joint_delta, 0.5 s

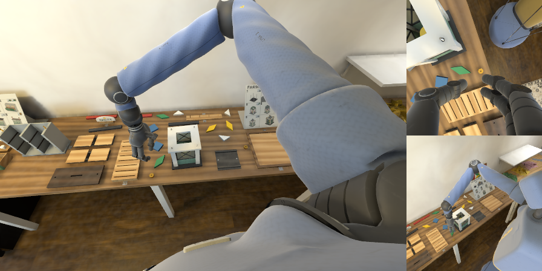R joints 97 16 -116 106 -66 0 42, 666 25 211, -1 -1 -100, -73 68 0, 29, tips 0 -26 176, 15 25 178, -15 25 178. Torso joints 894. Base. Camera 128 -34 905, 58 -26 -77, -40 -91 0

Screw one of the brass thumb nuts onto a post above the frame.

R447422426433587457166499t500500500i500500499m500500500 B500500500
